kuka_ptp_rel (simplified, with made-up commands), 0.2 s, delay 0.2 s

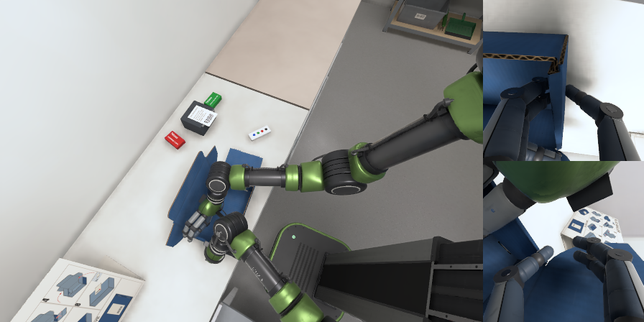R joints -22 13 72 26 -73 -58, 541 128 121, 20 90 -38, 16 35 92, 27, tips 0 -23 145, 12 21 147, -12 21 147. L joints -25 -1 87 -39 -91 -57, 474 127 37, 26 -5 -96, -1 100 -5, 4, tips 0 9 143, 12 -13 145, -12 -11 146. Torso joints 805. Base. Camera 323 132 903, 21 -37 -91, -90 -43 -4

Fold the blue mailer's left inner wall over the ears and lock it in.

R: PTP_REL {A1 -0.66, A2 1.14, A3 -1.08, A4 -2.47, A5 -0.61, A6 -2.92}
R: GRIP(27.0)
L: PTP_REL {A1 -0.02, A2 0.02, A3 -0.43, A4 0.01, A5 0.30, A6 0.27}
L: GRIP(0.0)
